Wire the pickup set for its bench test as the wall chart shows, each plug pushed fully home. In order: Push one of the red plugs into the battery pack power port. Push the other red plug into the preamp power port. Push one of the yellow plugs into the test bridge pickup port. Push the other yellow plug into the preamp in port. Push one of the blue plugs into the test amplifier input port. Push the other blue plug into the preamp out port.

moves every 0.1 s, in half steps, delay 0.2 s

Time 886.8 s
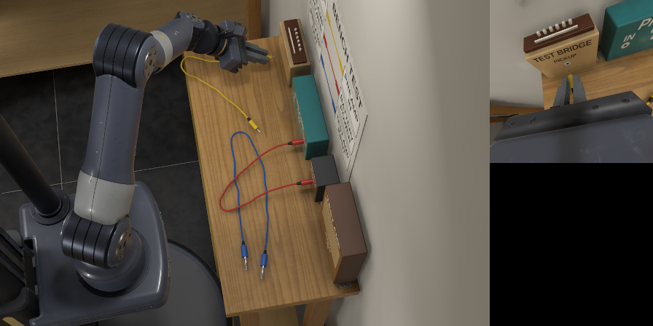C566 R505874484575565512516500401010e442774423

hold
hold
R505500497
R510498497
R511498498501500497500
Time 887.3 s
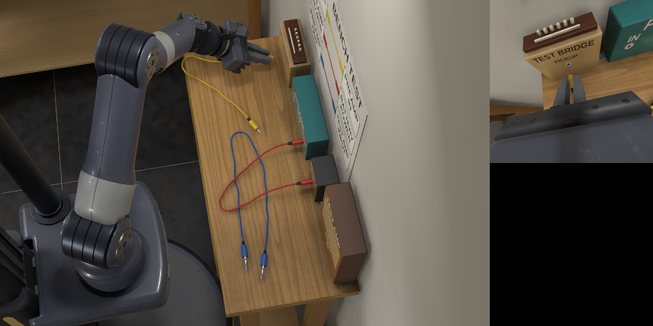C566 R505875484575565512516500401010e443774423

R509500499
R507502500
R509500499
R509500499
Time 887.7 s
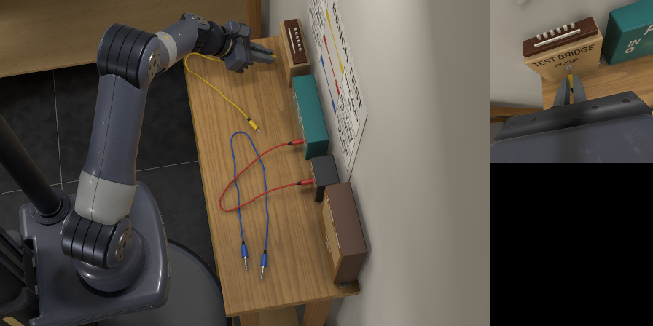C566 R508875484575564512516500401010e444775423

R509500499
R512500500
R516500500
R519500500
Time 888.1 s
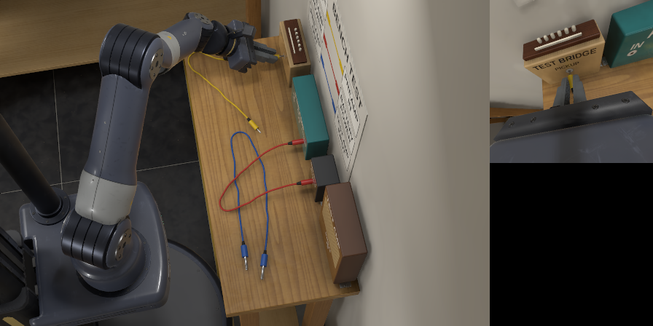C566 R509875484575565512517500401010e445775423

R519500500
R524500502
R527500503
hold
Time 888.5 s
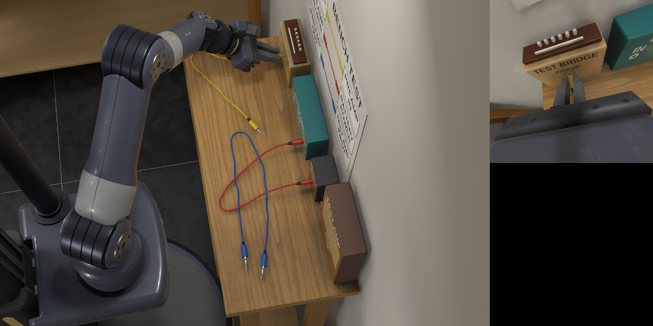C566 R511875485575565512517500401010e446776424

hold
R509500499
R501500497
R498500497
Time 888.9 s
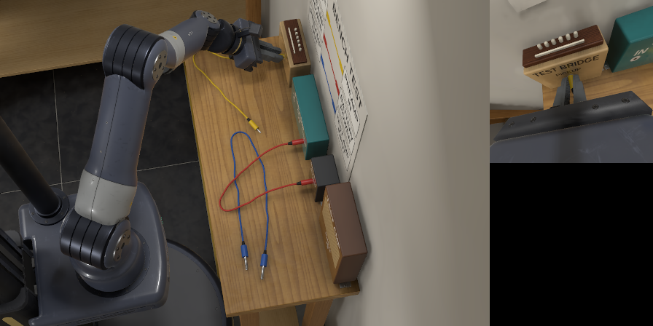C566 R512875485574566512517499401010e446776423

hold
hold
R501500497500502500521
R502500496
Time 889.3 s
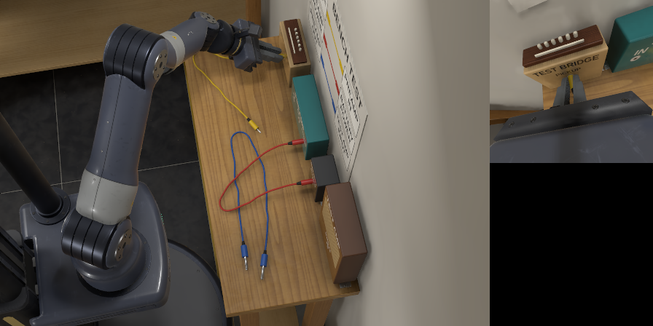C566 R512875485575565513517500401010e446776424

hold
hold
hold
hold
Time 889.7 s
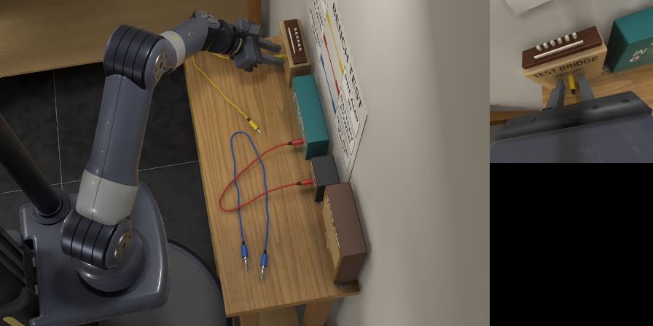C566 R512875485575565512516500401031e446776424

hold
R494492497
R488482495
R478472490500502500500
R472466484500506500500
